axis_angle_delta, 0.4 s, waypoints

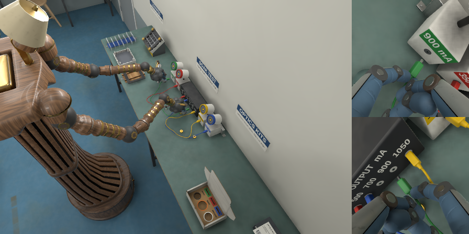R 881 -20 51, 60 -1 -80, -80 1 -60, 0, tips 0 19 148, 13 1 175, 0 -24 109, -9 1 172. L 881 374 49, 60 1 -80, 80 0 60, 0, tips 0 -19 150, 12 -1 174, 0 24 109, -10 -1 175. Base. Camera 290 -1161 1688, 24 54 -80, 90 -43 -2

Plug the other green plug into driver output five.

right position: 0.1 0.2 0.0; rotation: 0.90 -0.19 0.39 0.2; thumb: 0.0 0.5 -0.5; index: -0.8 -0.1 -0.5; middle: 0.0 -0.2 0.5; ring: 0.6 0.0 -0.4
left position: 0.2 -0.1 0.0; rotation: -0.67 -0.04 -0.74 0.7; thumb: 0.0 -0.4 -0.4; index: -0.8 0.0 -0.5; middle: 0.0 0.2 0.4; ring: 0.8 0.0 -0.4
base: 0.0 0.0 0.0
